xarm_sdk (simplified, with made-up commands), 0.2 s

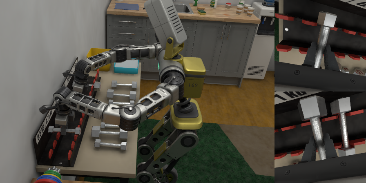R 542 100 120, 24 0 -97, 0 -100 0, 19. L 541 347 119, 8 -14 -99, 0 -99 14, 19. Base. Camera 223 1333 942, 0 -86 -52, -100 -3 5
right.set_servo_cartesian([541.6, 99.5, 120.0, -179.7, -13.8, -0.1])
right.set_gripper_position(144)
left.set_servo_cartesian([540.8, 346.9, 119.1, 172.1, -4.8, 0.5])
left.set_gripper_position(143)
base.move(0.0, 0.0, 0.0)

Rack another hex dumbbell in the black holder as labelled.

right.set_servo_cartesian([539.3, 99.3, 103.0, -179.7, -13.9, -0.1])
right.set_gripper_position(2)
left.set_servo_cartesian([541.3, 345.6, 103.1, 172.1, -4.9, 0.5])
left.set_gripper_position(2)
